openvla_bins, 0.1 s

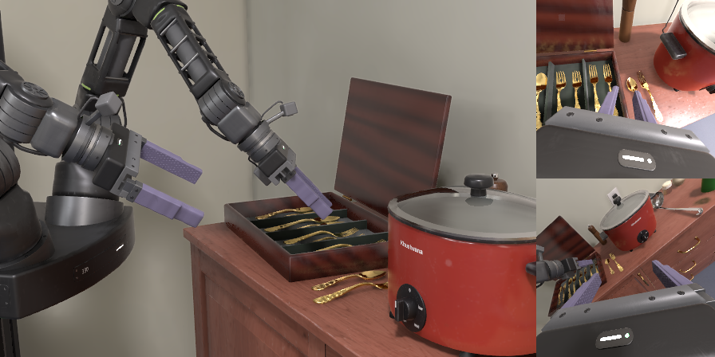R -110 23 1153, 84 43 34, 9 50 -86, 110. L 100 53 1436, 69 71 14, -6 25 -97, 32. Camera 498, -3 -98 -22

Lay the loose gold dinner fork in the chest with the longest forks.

128 128 128 128 128 128 255 131 135 119 125 114 130 75
